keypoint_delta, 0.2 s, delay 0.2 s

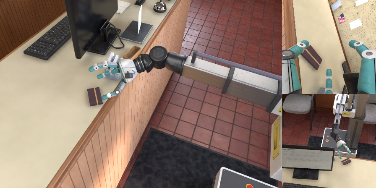R -131 639 652, -92 29 -26, -38 -48 79, 118, tips 0 -67 147, 58 33 147, -58 34 147. Camera 733, 3 73 68, 100 -5 0

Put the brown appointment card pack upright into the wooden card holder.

R501525500500500497498495505i500500500m499501500
